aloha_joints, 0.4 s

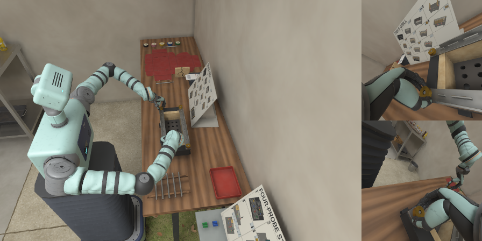R joints 75 23 -71 72 128 -73 -37, 445 68 992, 0 0 -100, -36 93 0, 21, tips 13 23 104, 20 56 105, 6 57 105. L joints 43 83 -56 116 70 -92 124, 447 407 994, 0 0 -100, -73 -69 0, 20, tips 13 -22 104, 20 -55 105, 5 -55 105. Torso joints 343. Base. Camera 428 -725 2026, 9 69 -72, 99 -13 0
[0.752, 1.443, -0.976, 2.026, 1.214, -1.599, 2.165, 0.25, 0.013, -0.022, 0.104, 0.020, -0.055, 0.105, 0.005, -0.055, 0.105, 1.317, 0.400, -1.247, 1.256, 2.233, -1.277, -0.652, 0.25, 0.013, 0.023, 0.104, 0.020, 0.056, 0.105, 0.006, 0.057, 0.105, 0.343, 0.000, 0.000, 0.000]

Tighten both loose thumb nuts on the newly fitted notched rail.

[0.648, 1.588, -0.948, 1.992, 1.124, -0.931, 1.317, 0.07, 0.013, -0.033, 0.101, 0.019, -0.050, 0.104, 0.005, -0.051, 0.104, 1.401, 0.539, -1.443, 1.579, 1.649, -0.842, 0.231, 0.07, 0.014, 0.038, 0.100, 0.019, 0.049, 0.104, 0.005, 0.050, 0.103, 0.343, 0.000, 0.000, 0.000]
